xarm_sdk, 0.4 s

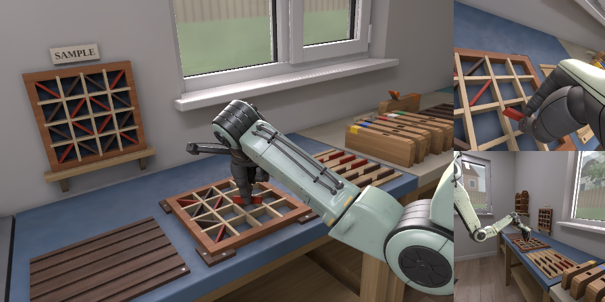R 552 -276 56, 2 -6 -100, 9 -99 6, 0, tips 19 46 148, 22 66 150, 8 54 76, -13 52 68. Base. Camera 319 378 449, 36 -86 -37, -93 -36 -9
arm.set_servo_cartesian([552.1, -276.3, 56.4, 176.7, -1.1, 5.0])
arm.set_gripper_position(0)
arm.move_thumb(19.3, 45.6, 148.4)
arm.move_index(21.8, 66.2, 150.3)
arm.move_middle(8.3, 53.5, 75.7)
arm.move_ring(-13.3, 52.0, 67.8)
base.move(0.0, 0.0, 0.0)

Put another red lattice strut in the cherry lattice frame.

arm.set_servo_cartesian([590.0, -252.3, 46.1, 176.9, -1.3, -1.4])
arm.move_thumb(20.9, 57.8, 144.1)
arm.move_index(23.9, 52.4, 145.3)
arm.move_middle(8.3, 53.1, 76.3)
arm.move_ring(-13.3, 52.1, 67.8)
